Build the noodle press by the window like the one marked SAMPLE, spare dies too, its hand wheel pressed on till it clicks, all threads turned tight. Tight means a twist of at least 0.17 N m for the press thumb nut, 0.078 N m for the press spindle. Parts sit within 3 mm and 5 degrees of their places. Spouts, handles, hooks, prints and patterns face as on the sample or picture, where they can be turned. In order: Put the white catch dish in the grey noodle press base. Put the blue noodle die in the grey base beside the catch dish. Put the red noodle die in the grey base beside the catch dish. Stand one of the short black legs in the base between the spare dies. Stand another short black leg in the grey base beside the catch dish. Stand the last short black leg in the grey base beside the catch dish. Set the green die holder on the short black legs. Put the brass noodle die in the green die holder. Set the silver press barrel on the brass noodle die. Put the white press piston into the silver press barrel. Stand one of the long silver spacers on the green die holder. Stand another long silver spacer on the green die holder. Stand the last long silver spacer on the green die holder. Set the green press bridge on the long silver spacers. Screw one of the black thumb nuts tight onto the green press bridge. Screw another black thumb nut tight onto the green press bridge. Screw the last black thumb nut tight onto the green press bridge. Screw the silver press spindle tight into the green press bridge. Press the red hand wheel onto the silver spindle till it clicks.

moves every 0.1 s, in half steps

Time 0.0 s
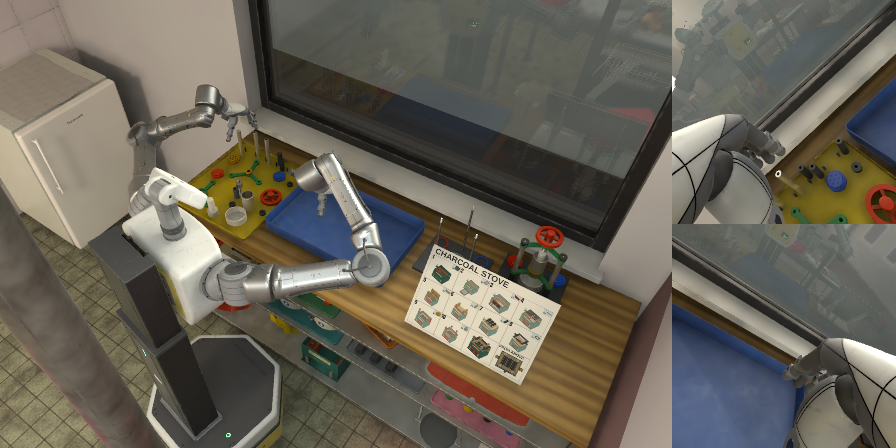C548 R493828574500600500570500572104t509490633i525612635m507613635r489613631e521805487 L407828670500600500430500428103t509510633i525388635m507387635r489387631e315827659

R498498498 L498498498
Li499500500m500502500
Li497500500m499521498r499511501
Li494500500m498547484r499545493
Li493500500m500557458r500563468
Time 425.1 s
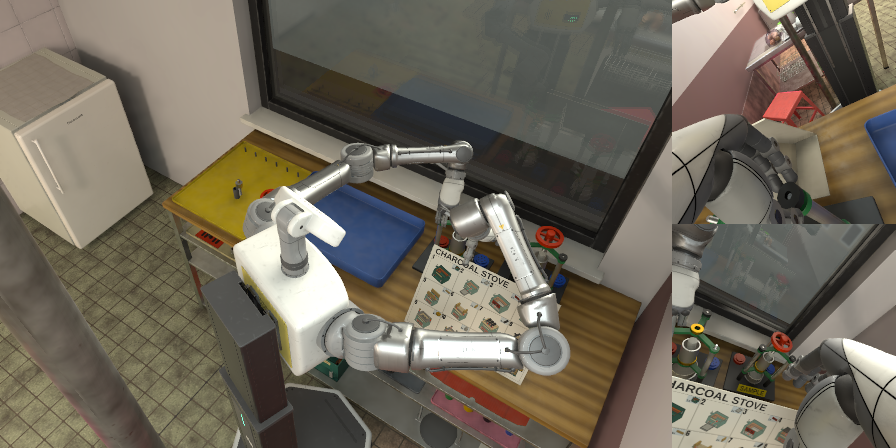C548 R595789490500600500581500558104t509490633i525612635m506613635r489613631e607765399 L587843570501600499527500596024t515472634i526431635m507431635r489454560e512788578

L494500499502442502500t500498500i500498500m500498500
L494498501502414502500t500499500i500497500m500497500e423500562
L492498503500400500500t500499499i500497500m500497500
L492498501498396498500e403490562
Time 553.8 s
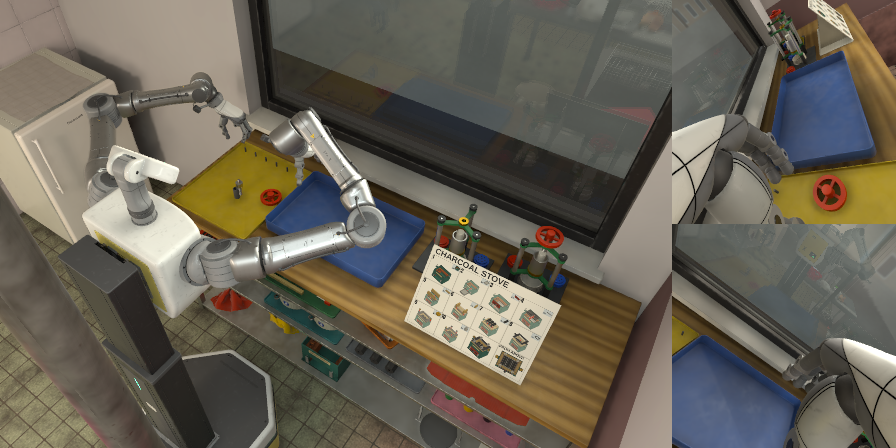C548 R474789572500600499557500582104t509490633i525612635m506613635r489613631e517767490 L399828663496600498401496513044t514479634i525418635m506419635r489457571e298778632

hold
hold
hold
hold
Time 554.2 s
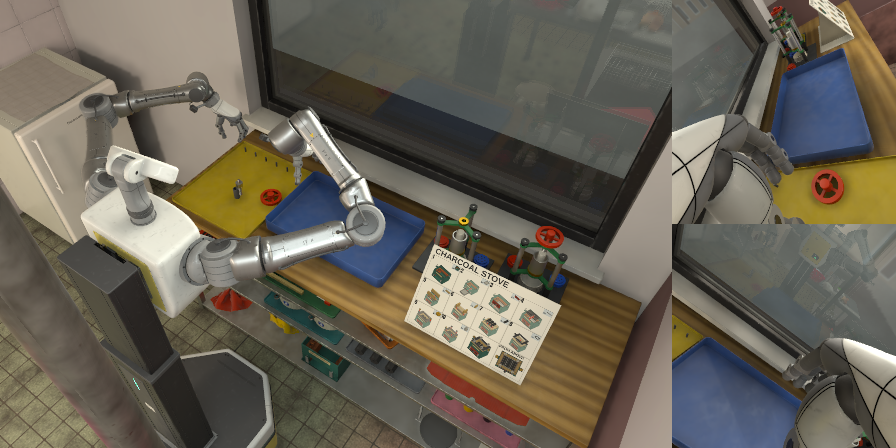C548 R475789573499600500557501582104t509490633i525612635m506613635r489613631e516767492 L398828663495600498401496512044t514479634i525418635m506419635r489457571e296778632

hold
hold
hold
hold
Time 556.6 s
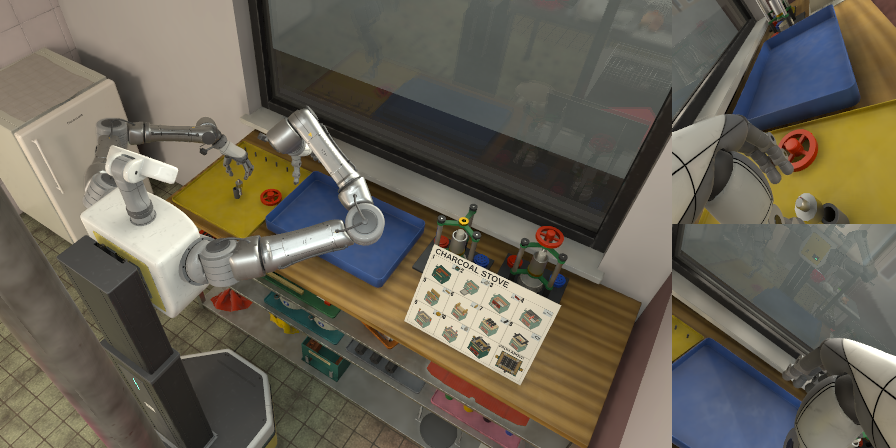C548 R474789573500600500557500582104t509490633i525612635m506613635r489613631e516767492 L397878665496600498401496511044t514479634i525418635m506419635r489457571e300802632

L496524498
L498532496
L500532496
L498530496
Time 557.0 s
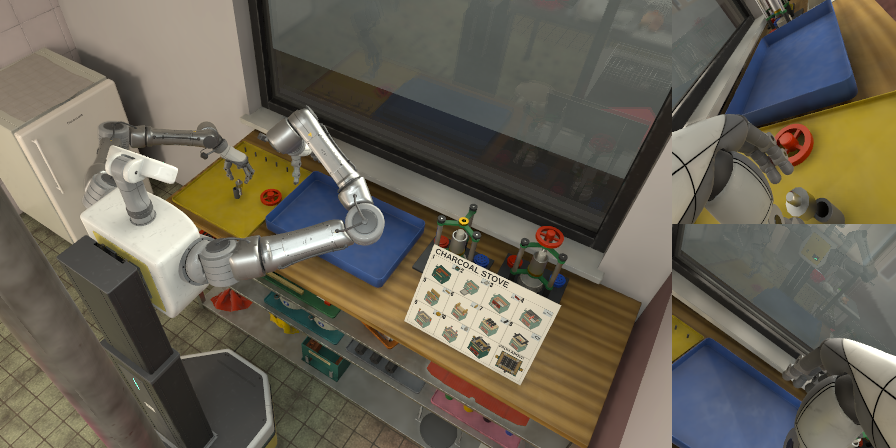C548 R473789573500600500557500582104t509490633i525612635m506613635r489613631e516767492 L397885665496600498401496511044t514479634i525418635m506419635r489457571e301805631

L498526498t500497500i500502500m500502500
L500518498t501494500i500505500m500505500
L500510498i500505500
Lt501495500i500505500m500505500
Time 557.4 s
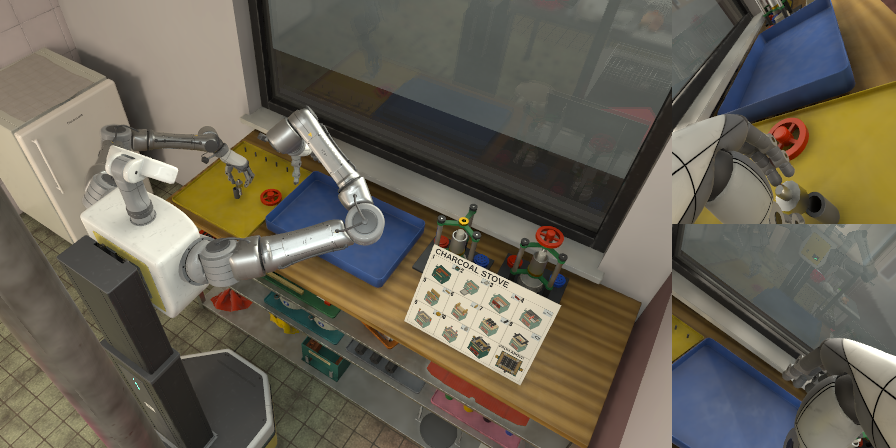C548 R474789573500600500557500582104t509490633i525612635m506613635r489613631e516767492 L397889665496600498401496511035t514475634i525423635m506423635r489457571e302808631

Lt501496500i500505500m500505500
Li500505500m500505500
Lt501496500i500505500m501505500
Lt501496500i500505500m501505500
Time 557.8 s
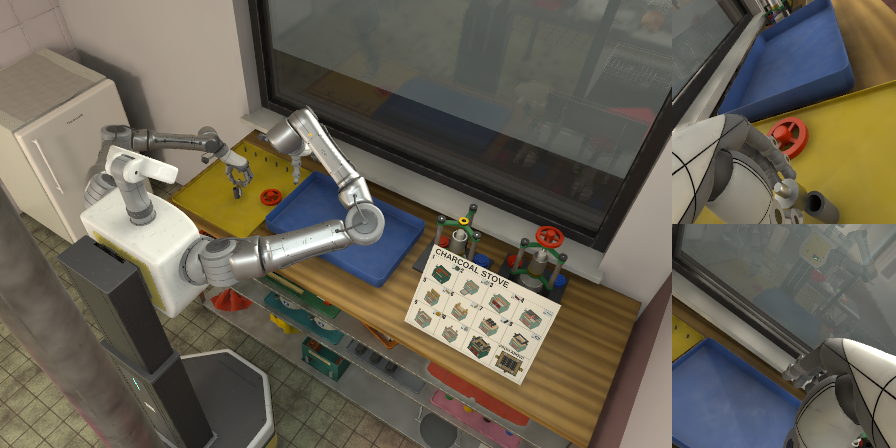C548 R473789573500600500557500582104t509490633i525612635m506613635r489613631e516767492 L396889665496600498401496511026t515471634i526428636m507429635r489457571e302808631

Lt500501500i500501500m500505500
Lt500496499i500503499m500502499
Lt501486496i499506498m499505497r500500498
Lt502481495i499508498m500505497r500500497
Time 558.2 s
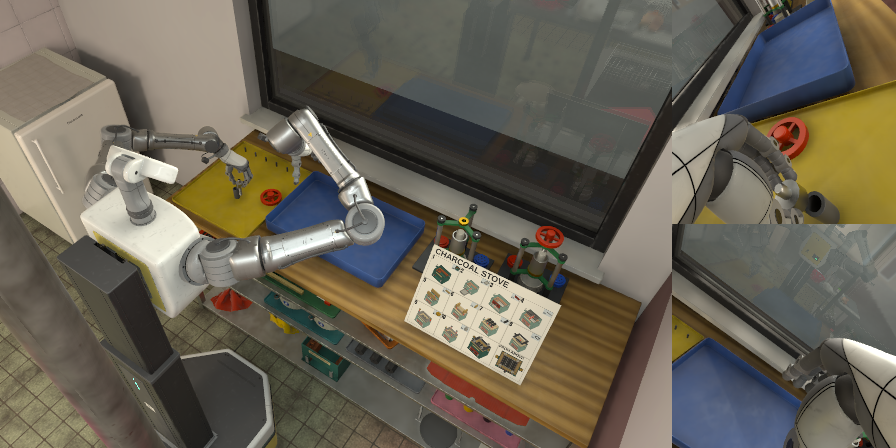C548 R474789573500600500557500582104t509490633i525612635m506613635r489613631e516767492 L396889665496600498401496511023t515471634i526430635m507431635r489457571e302808631

L500496498t502483496m500506498r500500497
L500480496t501484496i499508498r500500497
L507462495500498498500t501484495i498509497m499507497r500500497
L523440492500496498500t501484495i498510497m499508497r500500497e509470509
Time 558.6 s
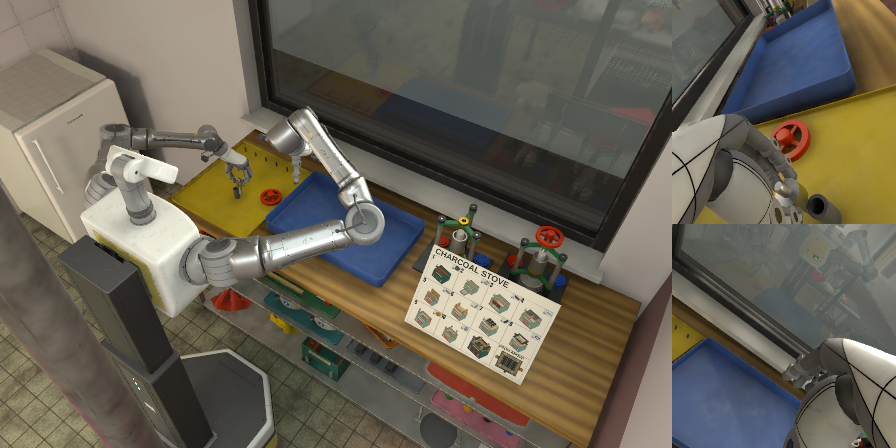C548 R474789573500600500557500582104t509490633i525612635m506613635r489613631e516767492 L397886665496600498401496510022t515469634i526430636m507431635r489457567e301807631

L541424490500494498500t501483495m499509497r500500497
L554414488502492500500t502480494i499511497m500509497r500499497
L558412486502490500500t502478493i498512496m500510496r500499497
L558412484502490498500t502478493
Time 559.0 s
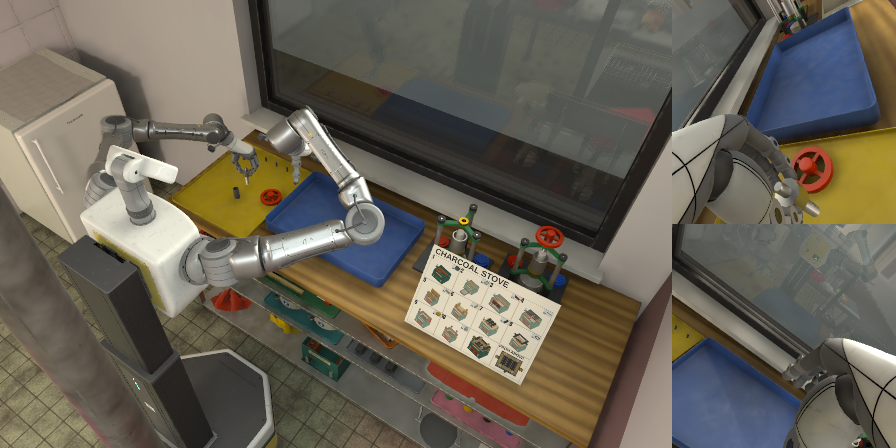C548 R474789573500600500557500582104t509490633i525612635m506613635r489613631e516767492 L407870663496600498400497505022t515469634i526430635m506432635r489456563e305799633

L558412484500488496500t502478493r500499498
L556412486500488498500t502478493
L556412486502488498500t501478493r500499499e541466511
L558412486502490498500t501478493r500498499e543464509
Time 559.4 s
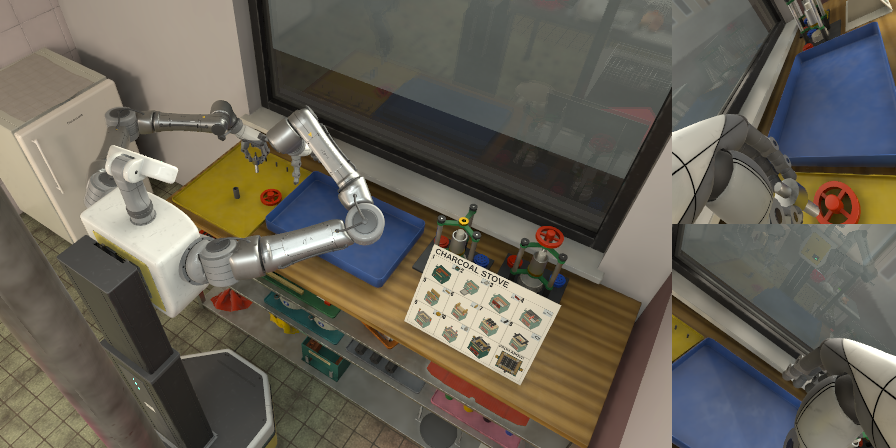C548 R473789573500600500557500582104t509490633i525612635m506613635r489613631e516766492 L419852660498600499400498496022t515469634i525430635m506432635r489455561e311792635

L558412486500490498500t501478493e546464507
L556412486500490498500t501478493e551464508
L556414484502490498500t501478493
L552418486502490498500t501478493
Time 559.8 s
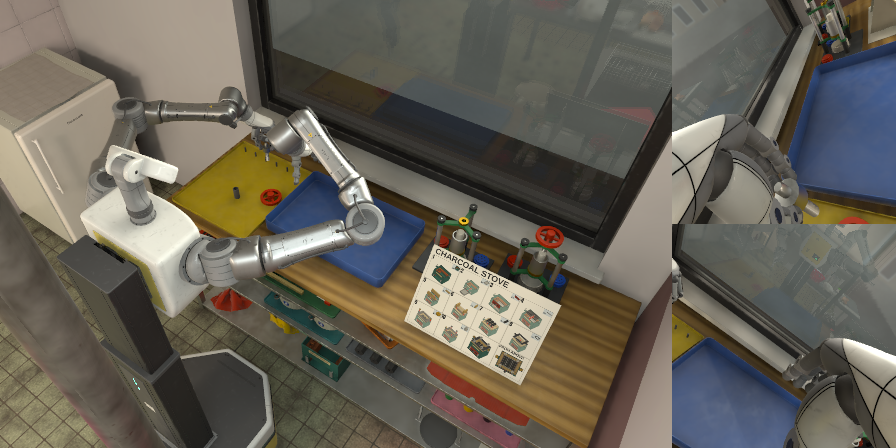C548 R474789573500600500557500582104t509490633i525612635m506613635r489613631e516767492 L432834658499600500401499489022t515469634i525430635m506432635r489453560e321784637

L548422487502492498500t501478493
L535442490t501478493
L525460493500498498500t501478493
L510478497500498498500t501478493
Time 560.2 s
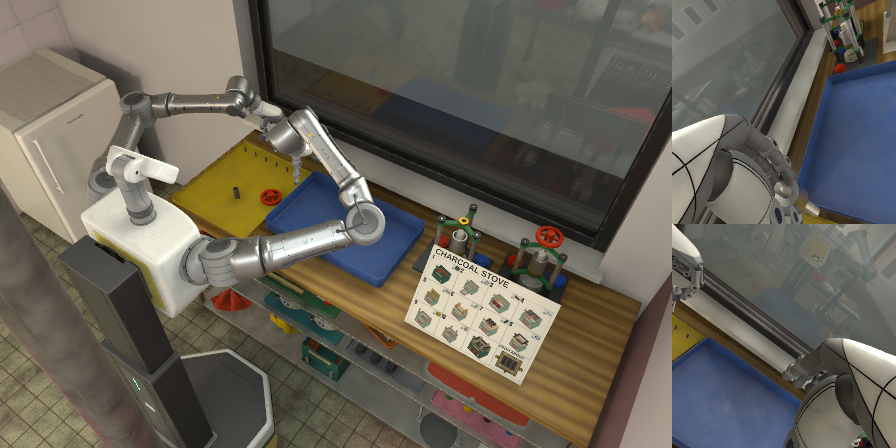C548 R474789573500600500557500582104t509490633i525612635m506613635r489613631e516767492 L440822656500600500401500485022t515469634i525430635m506432635r489453560e328779637

Lt501478493
Lt501478493i499512497
Lt501478493
Lt500478493
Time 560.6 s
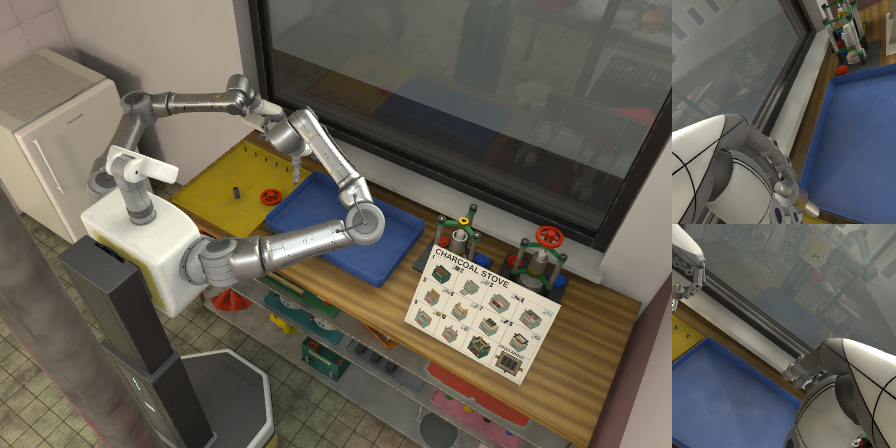C548 R474789573500600500557500582104t509490633i525612635m506613635r489613631e516767492 L441821656500600500401500484021t515469634i526430636m506432635r489453560e329778637

Lt500478493
Lt500478493
Lt500478493
Lt500478493
Lt500478493
Lt500478493i498512496
Lt500478493
Lt500478493 B501497499
Lt500478493 B503488495
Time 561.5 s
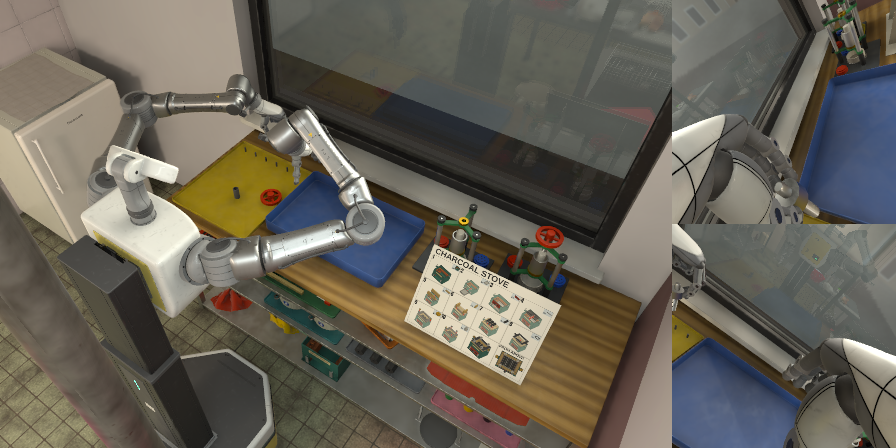C548 R474789573500600500557500582104t509490633i525612635m506613635r489613631e516767492 L441821656500600500401500484021t515469634i526430635m506432635r489453560e329779637

L500498498t500478493 B507476490
Lt500478493 B510463485
Lt500478493m500509496 B513452480
Lt500478493 B515444477
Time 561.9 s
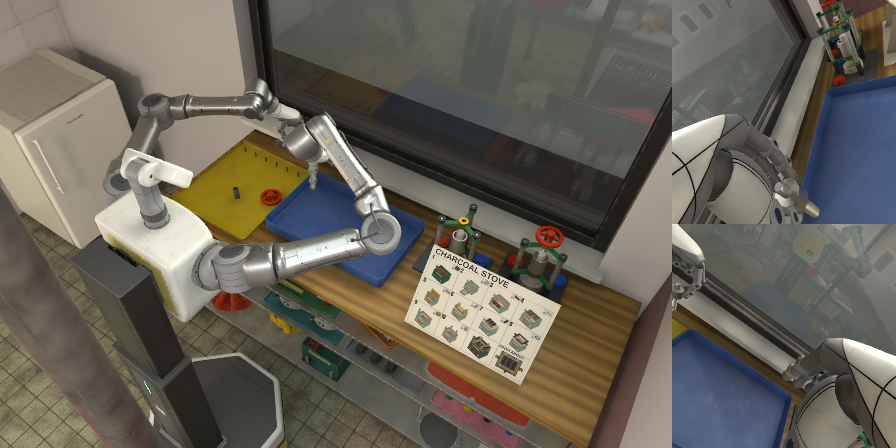C548 R491789564500600499560500580104t509490633i525612635m506613635r489613631e530767480 L461821648501600500401501488021t515469634i526430635m507432635r489453560e350779633

Lt500478493 B516440475
Lt500478493 B516438474
Lt500478493 B516439474
Lt500478493 B515443475
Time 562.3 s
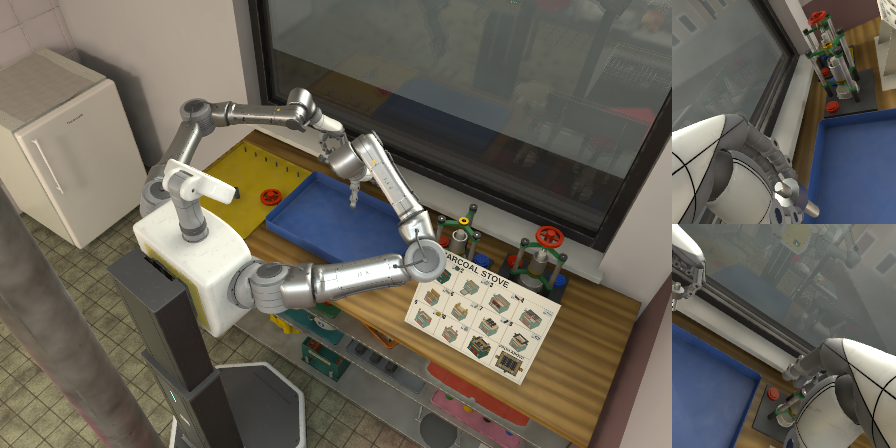C548 R522789544500600500566500575104t509490633i525612635m506613635r489613631e554767459 L498821630500600500400500496021t515469634i526431635m507432635r489453560e385779624

Lt500478493 B513451478
Lt500478493 B511460483
Lt500478493 B508471488
Lt500478493 B505484493
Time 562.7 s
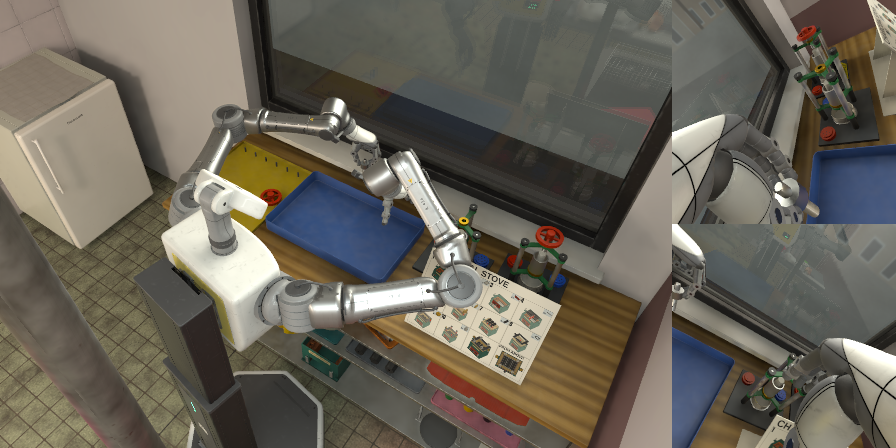C548 R542789529499600500570500572104t509490633i525612635m506613635r489613631e569766443 L524821616500600501400500501021t515469634i526431635m507432635r489453560e409779617

Lt500478493 B503493496
Lt500478493 B505490495
Lt500478493 B510478490
Lt500478493 B516465485
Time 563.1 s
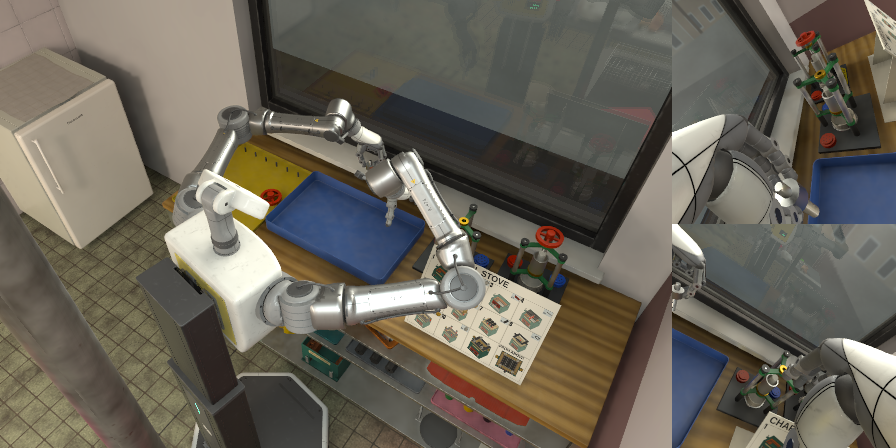C548 R545788526501600499571500570104t509490633i525612635m506613635r489613631e574766438 L529821614501600500400501503021t515469634i526431635m507432635r489453560e417779615

Lt500478493 B521455480
Lt500478493 B525447477
Lt500478493 B527442475
Lt500478493 B527441474
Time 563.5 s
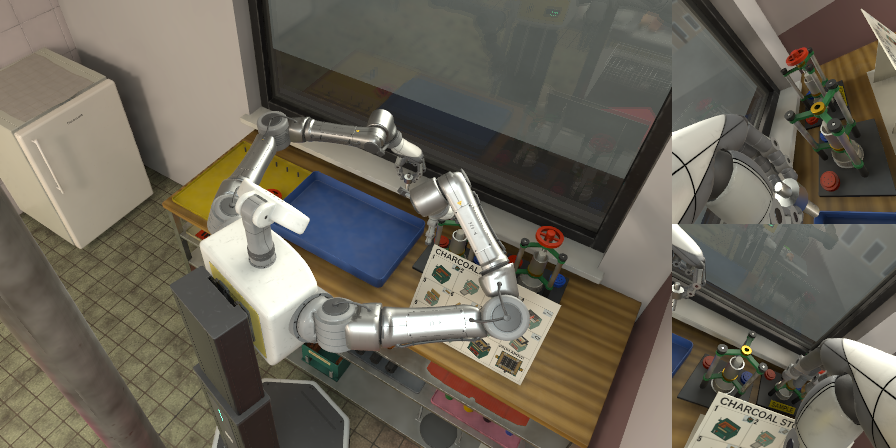C548 R575789508499600500576501565104t509490633i525612635m506613635r489613631e594767419 L564821596500600500400500510021t515469634i526431635m507432635r489453560e450779606

Lt500478493 B526443474
Lt500478493 B524447476
Lt500478493 B522453479
Lt500478493 B518462483
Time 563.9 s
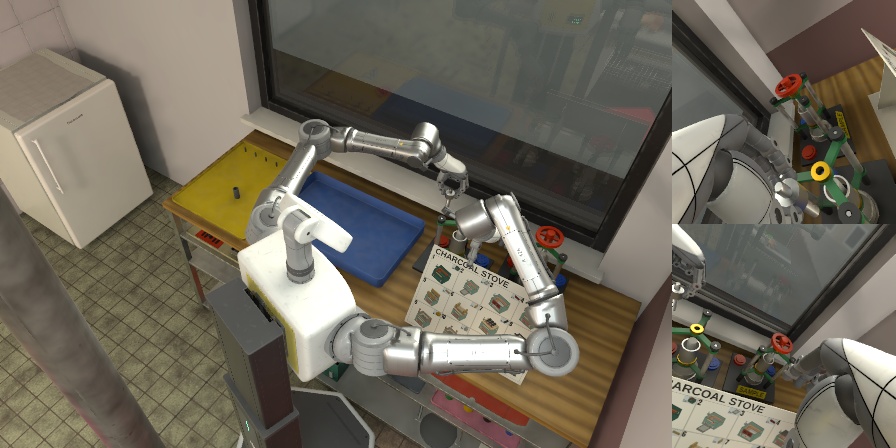C548 R600789488500600500580500560104t509490633i525612635m506613635r489613631e614766398 L595821577500600501401500517021t515469634i526431635m507432635r489453560e482779595

Lt500478493 B513473488
Lt500478493 B507485493
Lt500478493
Lt500478493
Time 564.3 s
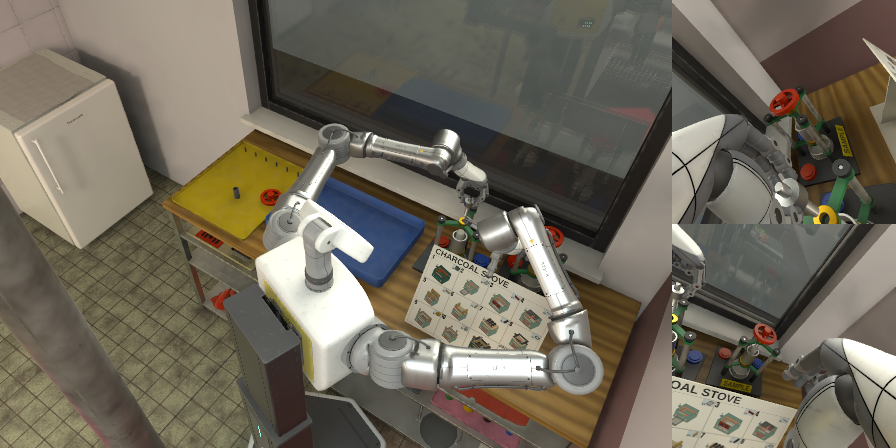C548 R609789480499600500581500558104t509490633i525612635m506613635r489613631e620766391 L606821570500600501402500519021t515469634i526431635m507432635r489453560e493779591

Lt500478493
Lt500478493
Lt500478493
Lt500478493
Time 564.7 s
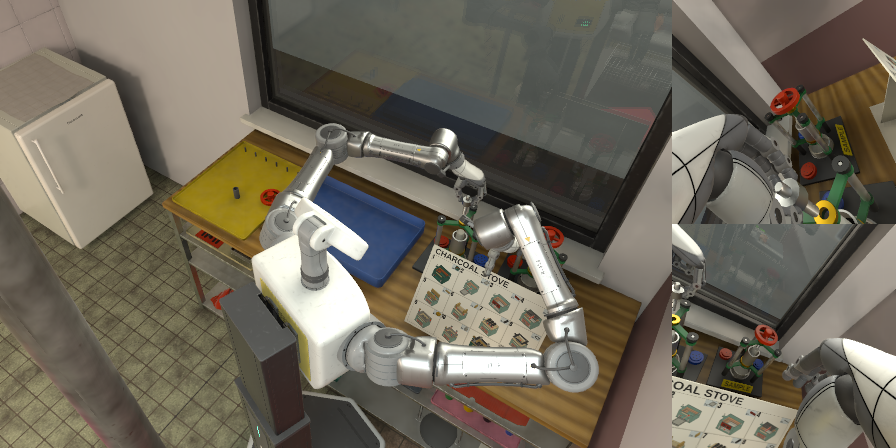C548 R608789481500600500581500558104t509490633i525612635m506613635r489613631e620767391 L605821570500600500402500519021t515469634i526431635m507432635r489453560e493779590

Lt500478493
Lt500478493
Lt500478493
Lt500478493
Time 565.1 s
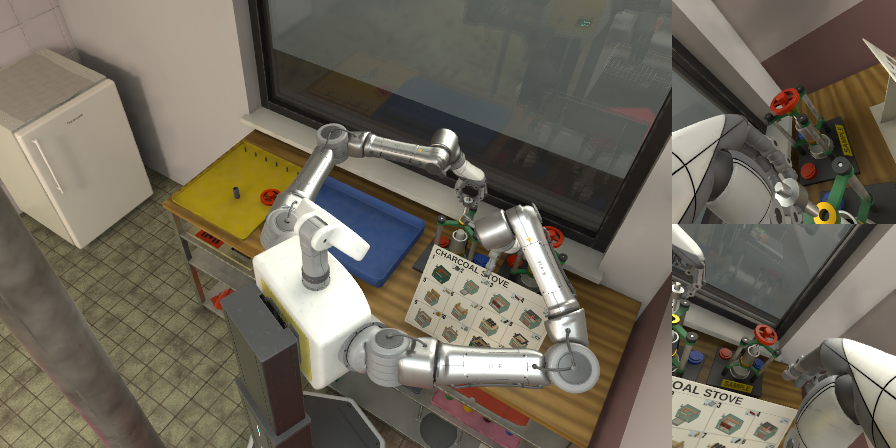C548 R608789481500600500581500558104t509490633i525612635m506613635r489613631e620767391 L605821570500600500402500519021t515469634i526431635m507432635r489453560e493779590

L498500498t500478493
L500508498t500478493
L500516498t500478493
L500520498500498500500t500478493
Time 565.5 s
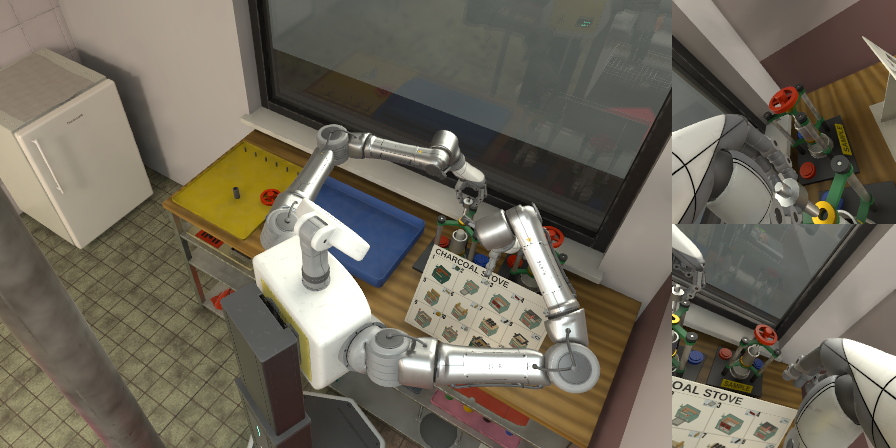C548 R608789481500600500581500558104t509490633i525612635m506613635r489613631e620767391 L606823570500600500402500519021t515469634i526431635m507432635r489453560e494780590

L498518498t500478493
Lt500478493
L498500500t500478493
L498498500t500478493
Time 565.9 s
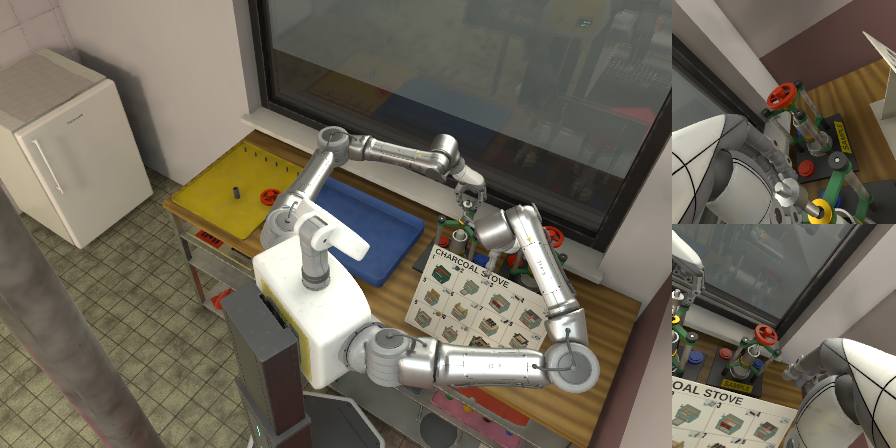C548 R608789481500600500581500558104t509490633i525612635m506613635r489613631e620767391 L606826570500600500402500518021t515469634i526431635m507432635r489453560e494781590

Lt500478493
Lt500478493
L496500500t500478493
L496506500498500498500t500478493
L496508498t500478493
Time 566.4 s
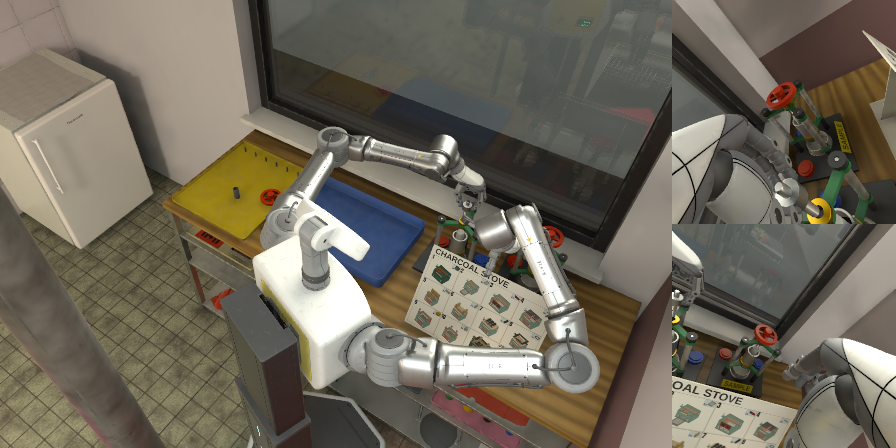C548 R608789481500600500581500558104t509490633i525612635m506613635r489613631e620767391 L606827570501600500402501518021t515469634i526431635m507432635r489453560e493782591

L496508498t500478493
L498508498t500478493
L498508498t500478493
L498504500t500479493i497513496m500509497
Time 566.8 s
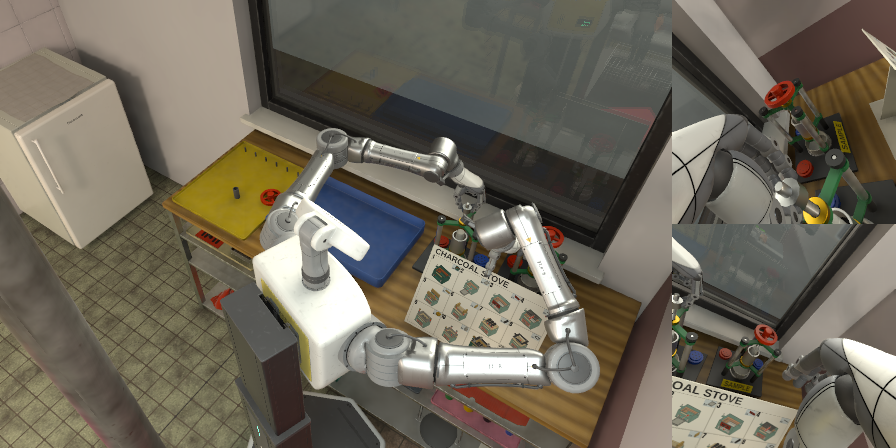C548 R608789481500600500581500558104t509490633i525612635m506613635r489613631e620767391 L606829570501600500402501518021t515469634i526430635m507432635r489453560e493783591

Lt500479493
Lt500479493
Lt500478493i498513496
Lt500478493
Lt500478493
L496502500t500478493
Lt500478493
Lt500478493
Lt500478493
Lt500478493
L498498500t500478493
Lt499478493
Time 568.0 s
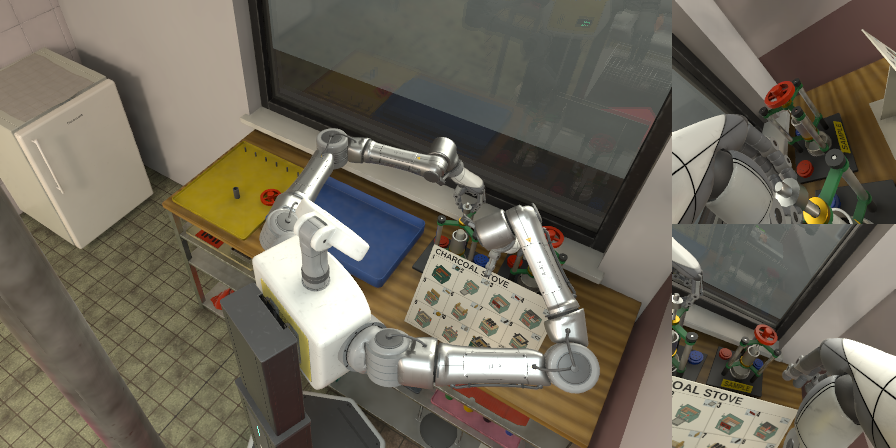C548 R608789481500600500581500558104t509490633i525612635m506613635r489613631e620767391 L606829570501600499402501518021t515469634i526430635m507432635r489453560e493783591

Lt499478493
Lt500478493
Lt499478493
Lt499478493
Lt499478493
Lt499478493
Lt499478493
L498498500500512500500t499482495i499510497m499507498
L498502500500532500500t498485496i499509498m499505498
L498504500500558500500t498487496i499508497m500504498
